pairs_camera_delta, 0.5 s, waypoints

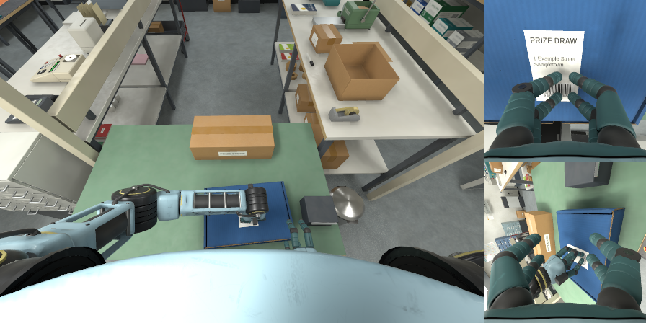R 162 228 555, 0 -37 93, 0 93 37, 70, tips 18 -43 131, 19 43 131, -19 43 131, -19 -43 131. L 38 215 706, -1 46 89, 99 -9 5, 9, tips 18 13 131, 19 -12 131, -19 -12 131, -19 12 132. Base. Head 0 60. Camera 803, 0 -50 -87

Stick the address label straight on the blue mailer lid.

R: position x=+0 y=+0 z=+0 grip=+1 thumb thumb_x=+0 thumb_y=+0 thumb_z=+0 index index_x=+0 index_y=+0 index_z=+0 middle middle_x=+0 middle_y=+0 middle_z=+0 ring ring_x=+0 ring_y=-1 ring_z=+0 | L: position x=-1 y=+2 z=+5 rotation rx=+0.0 ry=+0.0 rz=+0.0 grip=+1 thumb thumb_x=+0 thumb_y=+0 thumb_z=+0 index index_x=+0 index_y=+0 index_z=+0 middle middle_x=+0 middle_y=+0 middle_z=+0 ring ring_x=+0 ring_y=+0 ring_z=+0 | base forward=+0 left=+0 turn_left=+0.0 | head pan=-0.1 tilt=+0.0
